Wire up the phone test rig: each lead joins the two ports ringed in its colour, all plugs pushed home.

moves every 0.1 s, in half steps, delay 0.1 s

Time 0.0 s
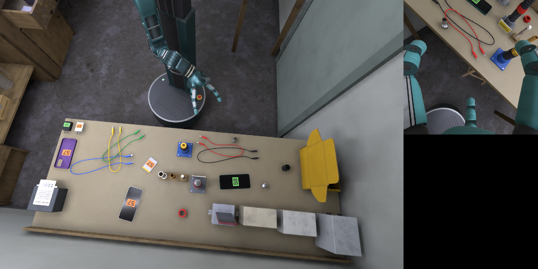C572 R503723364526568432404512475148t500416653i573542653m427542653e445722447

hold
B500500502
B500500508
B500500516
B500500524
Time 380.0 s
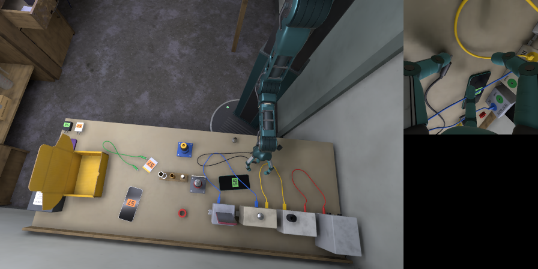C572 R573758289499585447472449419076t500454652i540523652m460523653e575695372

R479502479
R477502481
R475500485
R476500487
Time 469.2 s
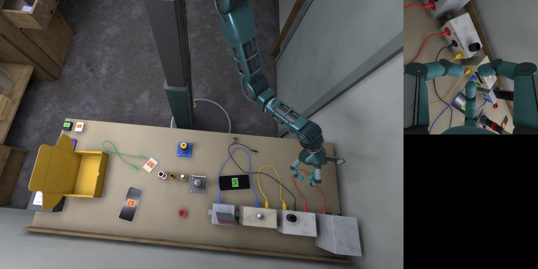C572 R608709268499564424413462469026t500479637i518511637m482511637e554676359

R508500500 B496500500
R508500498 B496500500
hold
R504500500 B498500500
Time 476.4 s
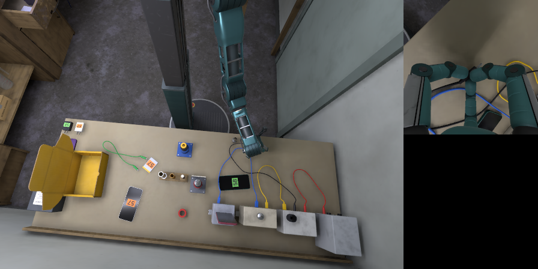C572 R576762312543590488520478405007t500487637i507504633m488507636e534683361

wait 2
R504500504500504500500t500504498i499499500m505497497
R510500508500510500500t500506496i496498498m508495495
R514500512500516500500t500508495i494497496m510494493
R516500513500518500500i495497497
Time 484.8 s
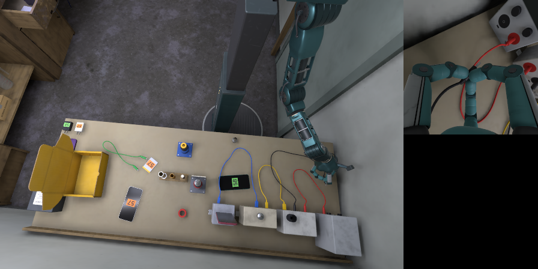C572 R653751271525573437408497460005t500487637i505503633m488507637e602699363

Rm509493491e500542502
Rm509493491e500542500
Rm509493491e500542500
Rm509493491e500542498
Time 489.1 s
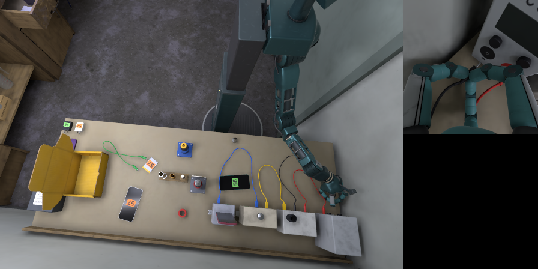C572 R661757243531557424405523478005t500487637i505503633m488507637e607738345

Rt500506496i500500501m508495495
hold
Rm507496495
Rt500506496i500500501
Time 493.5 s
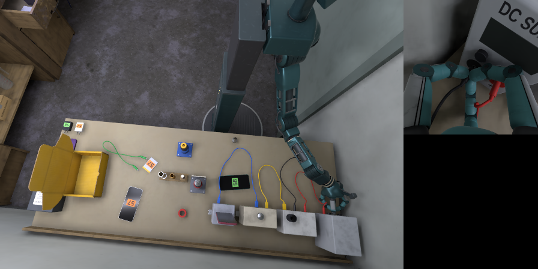C572 R660756235522547414403517484005t500487638i505503635m488507638e609736344

hold
hold
hold
Rm506497496
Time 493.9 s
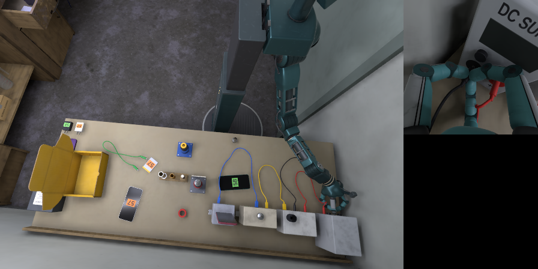C572 R660756235520544412402517486006t500487638i505503635m488507638e609737346

Rt500502497i503501500m504498497
Rt500497498i507504501m499500498
R500498500500500502500t500494499i510506502m496502499
R500500502498500504500t500494500m496502499
R502502504494498508500i505503501
R502504504488498512500t500499500i503502500
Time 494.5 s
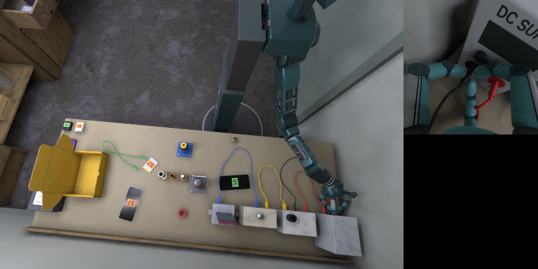C572 R660755235519544412402515486018t500482636i514508636m485509636e609737345

R502504502485496517500
R502506502483496523500
R502506502479496527500
R502506502477496529500
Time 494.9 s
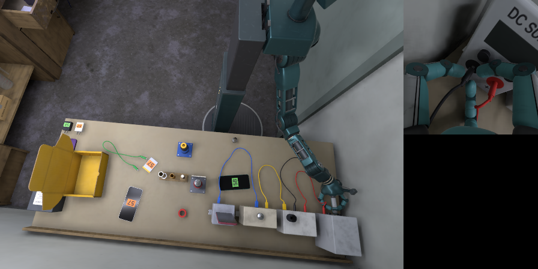C572 R660756235516536408401502483022t500481636i517510636m484509636e610738347

R502506502477496529500
R502504502479496527500
R502504502479496527500
R502504500481496523500
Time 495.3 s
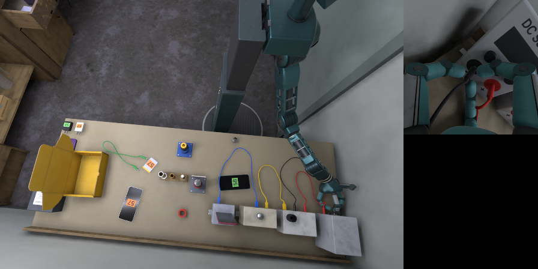C572 R660757236513523404404478482022t500481636i517510636m484509636e611740349

R500504500487496516500
R500502500490498512500
R500502500492500508500
R502500500496500504500
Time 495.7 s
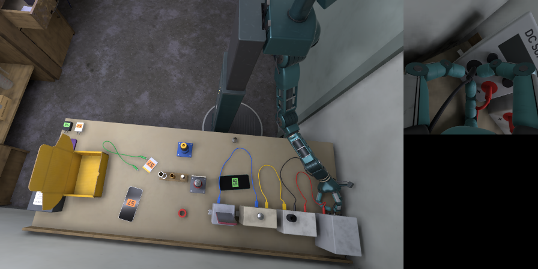C572 R661757236513514402409463483022t500481636i517510636m484509636e611740350

R500500502
hold
Rt500503500i498499500m502499500
Rt500506500i496498500m504498500
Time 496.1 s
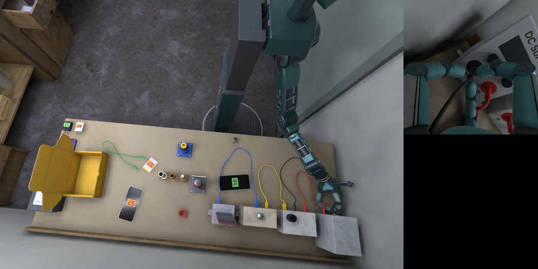C572 R661757236513512402409461484022t500481636i517510636m484509636e611740350

Rm504498500
Rt500504500i496498500m504498500
Rt500504500i496498500m504498500
Rt500504500i496498500m504498500
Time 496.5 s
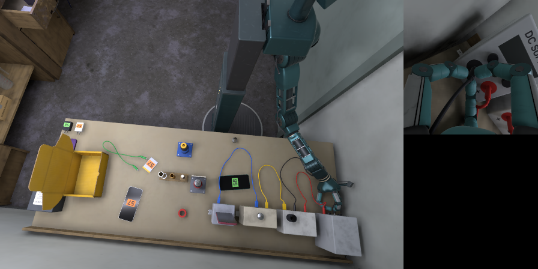C572 R661757236513512402409461484012t500487637i513508636m488507636e611740350

Rt500499500i501500500m504497500
Rt500504498i495497497m505497497
Rt500511492i486492489m513492489
Rt500514489i482490485m517490484
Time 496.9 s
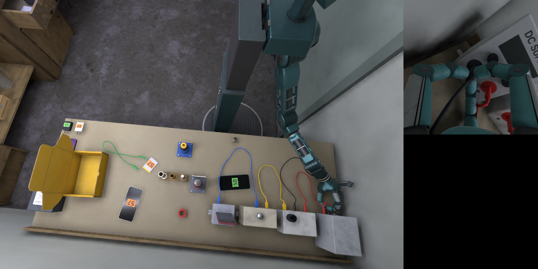C572 R661757236513512402409461484008t500488637i512507637m490506637e611740350

Rt500513490
R502502500
R502502498
Rt500513490i481489484m518490484
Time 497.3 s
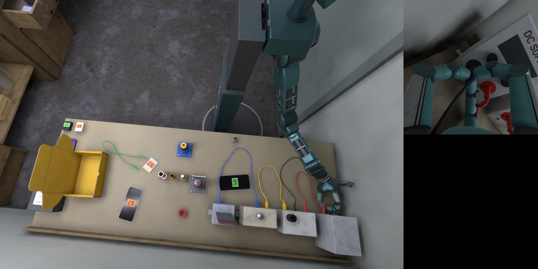C572 R660757236512512401409461484007t500490636i512507636m491505637e611740350

R502502496t500515488i479488481m520489481
Rt500516487i477487479m521488479
R502502494t500517486i476486478m522487478
hold
R502502492
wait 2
R506504492
R510506488
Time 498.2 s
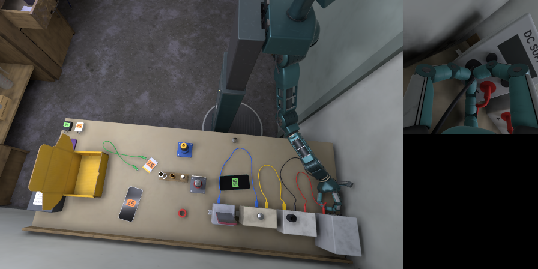C572 R660757236512512401409461484006t500491636i512507636m491505636e611740350

R509506484
R509506480
R507506474
R507506472
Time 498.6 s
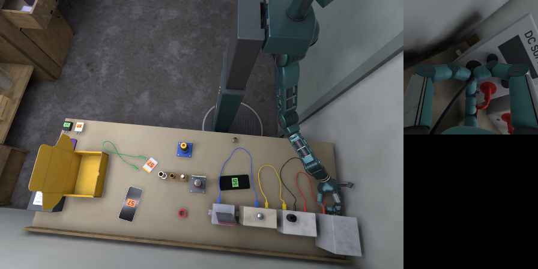C572 R661757235512512401409461485007t500491636i512507636m490506636e612739349

R507506472
R507506470
hold
hold
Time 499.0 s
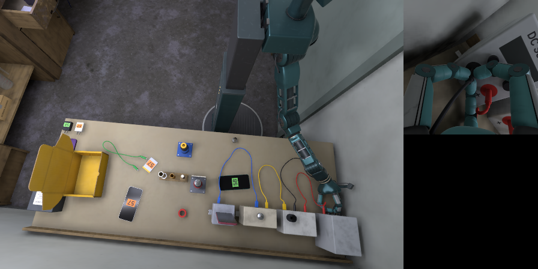C572 R661757233512511401409461485007t500490635i513507635m490506635e612737347

R504502486t500516488i477487482m522488482
R500500498500500502500t500515488i478487483m521488483
R500498500t500510492i483490488m515491488
Rt500499497i495497496m503498496
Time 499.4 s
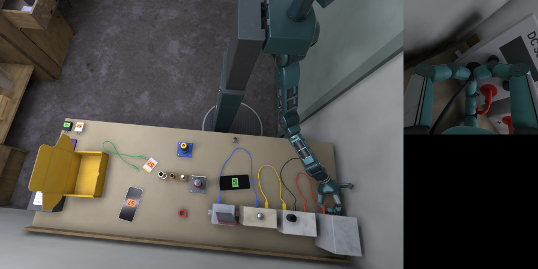C572 R661757234511511401409461485007t500490636i512507635m490506635e612739348

Rt500492500i503502500m494503500
Rt500491501i505503501m493504501
Rt500492502i506503502m492505502
Rt500497501i503502501m496502501
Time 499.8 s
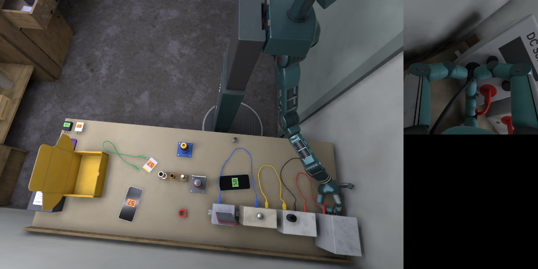C572 R661757234511511401409460485016t500483636i514508635m487508635e612739348

hold
R500500502t500501500
R500500510m501500500
R503500522
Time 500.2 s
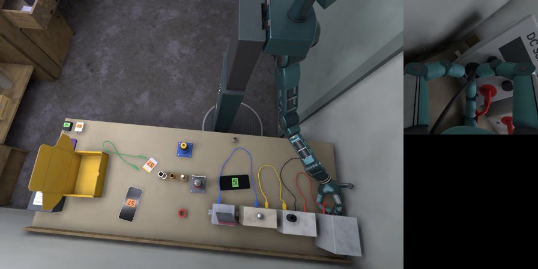C572 R661757234512512401409460485023t500480637i517510636m483510636e612739348

R505496540
R508494556502500498500
R506492568508500498500
R504488572512500500500
